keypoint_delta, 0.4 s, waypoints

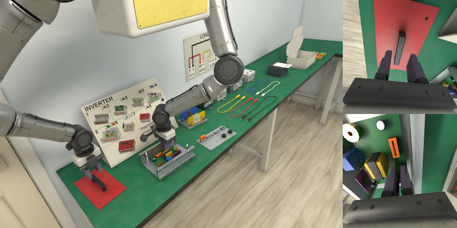R -87 647 789, 0 100 0, -64 0 77, 8. L -375 613 629, 1 100 -1, 68 0 73, 34. Base. Camera 694, -5 52 86, 100 10 0

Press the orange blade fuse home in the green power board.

R500496500510501489491501511 L500500500
